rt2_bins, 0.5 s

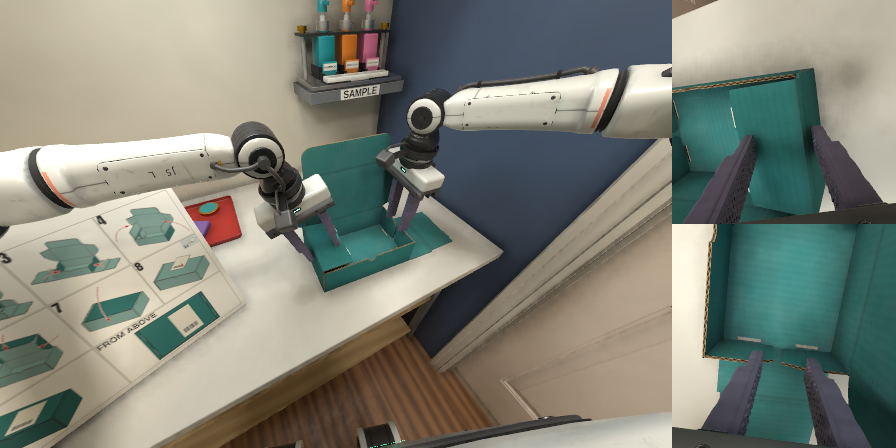R 533 -227 78, 4 1 -100, 97 25 4, 42. L 470 -29 79, 8 -31 -95, -23 92 -32, 56. Base. Head -9 45. Camera 149 -11 467, 70 -11 -70, -15 -99 0

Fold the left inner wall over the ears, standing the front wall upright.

0 128 128 128 128 128 128 168 128 126 122 148 110 133 143 128 128 128 128 128
